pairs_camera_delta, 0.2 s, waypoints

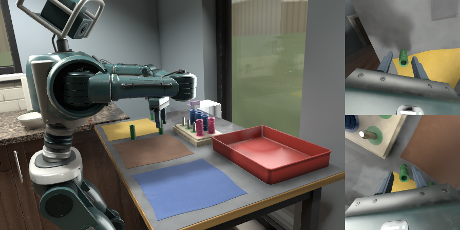R -50 37 1210, 7 96 27, -36 27 -89, 49. L -106 -24 1437, 7 96 27, -3 28 -96, 51. Base. Camera 406, -6 -96 -27

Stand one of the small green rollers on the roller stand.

R: position x=-1 y=+1 z=-3 grip=-3 | L: position x=+0 y=+0 z=+0 | base forward=+0 left=+0 turn_left=+0.0
